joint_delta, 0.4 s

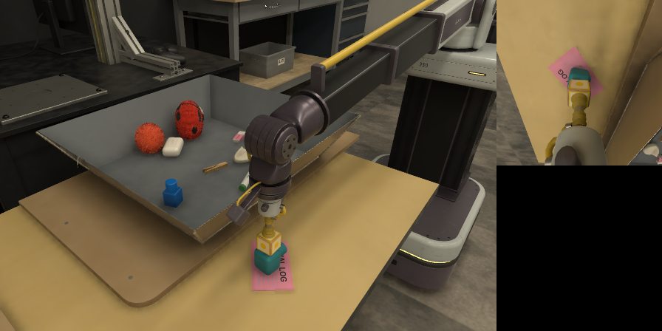R joints 2 83 223 236 0 -83 160, 983 -25 70, 0 0 -100, 31 -95 0, 0. Torso joints 480. Camera 1387 268 519, -65 -55 -52, -64 77 -1

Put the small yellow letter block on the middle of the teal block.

R499498501501496498501540
